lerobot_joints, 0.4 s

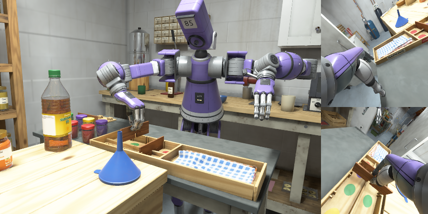R joints 106 38 -74 62 112 -73 -61, 610 -169 101, 0 5 -100, 20 98 4, 0, tips 15 39 125, 21 55 126, 3 53 125, -13 51 122. L joints 119 78 -88 127 62 -63 49, 493 269 162, 9 -1 -100, -99 11 -9, 96, tips 15 12 123, 21 -106 124, 4 -106 125, -12 -107 121. Torso joints 415. Base. Camera 1385 151 333, -94 -27 -18, -28 96 3
{"right_j1.pos": 105.6, "right_j2.pos": 38.4, "right_j3.pos": -73.8, "right_j4.pos": 62.1, "right_j5.pos": 111.9, "right_j6.pos": -72.6, "right_j7.pos": -60.9, "right_grip.pos": 0, "right_thumb_x.pos": 14.7, "right_thumb_y.pos": 39.4, "right_thumb_z.pos": 124.7, "right_index_x.pos": 21.0, "right_index_y.pos": 54.8, "right_index_z.pos": 125.6, "right_middle_x.pos": 2.8, "right_middle_y.pos": 52.6, "right_middle_z.pos": 125.2, "right_ring_x.pos": -12.6, "right_ring_y.pos": 51.0, "right_ring_z.pos": 121.8, "left_j1.pos": 119.3, "left_j2.pos": 78.1, "left_j3.pos": -87.7, "left_j4.pos": 126.5, "left_j5.pos": 62.3, "left_j6.pos": -63.0, "left_j7.pos": 48.6, "left_grip.pos": 100, "left_thumb_x.pos": 15.3, "left_thumb_y.pos": 12.1, "left_thumb_z.pos": 123.0, "left_index_x.pos": 21.1, "left_index_y.pos": -106.2, "left_index_z.pos": 124.0, "left_middle_x.pos": 4.1, "left_middle_y.pos": -106.3, "left_middle_z.pos": 125.2, "left_ring_x.pos": -12.3, "left_ring_y.pos": -107.2, "left_ring_z.pos": 121.4, "t1.pos": 414.6, "forward.pos": 0.0, "left.pos": 0.0, "turn_left.pos": 0.0}

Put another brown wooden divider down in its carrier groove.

{"right_j1.pos": 104.4, "right_j2.pos": 37.8, "right_j3.pos": -73.7, "right_j4.pos": 61.4, "right_j5.pos": 111.2, "right_j6.pos": -71.5, "right_j7.pos": -62.0, "right_grip.pos": 0, "right_thumb_x.pos": 13.1, "right_thumb_y.pos": 59.4, "right_thumb_z.pos": 116.7, "right_index_x.pos": 20.1, "right_index_y.pos": 42.9, "right_index_z.pos": 120.7, "right_middle_x.pos": 4.1, "right_middle_y.pos": 44.8, "right_middle_z.pos": 121.3, "right_ring_x.pos": -12.6, "right_ring_y.pos": 49.8, "right_ring_z.pos": 121.1, "left_j1.pos": 119.2, "left_j2.pos": 78.2, "left_j3.pos": -87.7, "left_j4.pos": 126.5, "left_j5.pos": 62.4, "left_j6.pos": -62.9, "left_j7.pos": 48.6, "left_grip.pos": 100, "left_thumb_x.pos": 15.2, "left_thumb_y.pos": 11.8, "left_thumb_z.pos": 123.2, "left_index_x.pos": 21.0, "left_index_y.pos": -106.1, "left_index_z.pos": 124.0, "left_middle_x.pos": 4.1, "left_middle_y.pos": -106.5, "left_middle_z.pos": 125.2, "left_ring_x.pos": -12.2, "left_ring_y.pos": -107.3, "left_ring_z.pos": 121.4, "t1.pos": 414.6, "forward.pos": 0.0, "left.pos": -0.1, "turn_left.pos": 0.0}
